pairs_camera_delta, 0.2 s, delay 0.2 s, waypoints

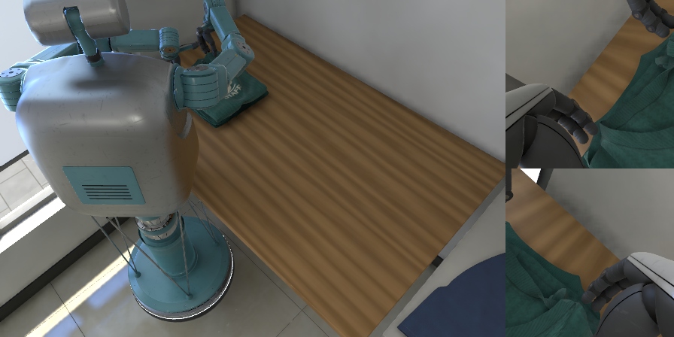R -172 -472 1609, 21 72 66, -62 -43 66, 45, tips 15 17 124, 21 76 125, 4 77 125. L -297 -369 1552, 12 67 73, 50 60 -63, 44, tips 15 -17 124, 22 -76 125, 4 -76 125. Base. Camera 1888, -6 -59 -80

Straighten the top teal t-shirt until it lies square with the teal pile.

R: position x=+1 y=+11 z=+13 rotation rx=+0.1 ry=+0.0 rz=+0.0 grip=-1 thumb thumb_x=+0 thumb_y=+0 thumb_z=+0 index index_x=+0 index_y=+0 index_z=+0 middle middle_x=+0 middle_y=+0 middle_z=+0 | L: position x=+2 y=+10 z=+13 rotation rx=+0.1 ry=+0.0 rz=+0.0 grip=-1 thumb thumb_x=+1 thumb_y=+0 thumb_z=+0 index index_x=+0 index_y=+0 index_z=+0 middle middle_x=+0 middle_y=+1 middle_z=+0 | base forward=+0 left=+0 turn_left=+0.0
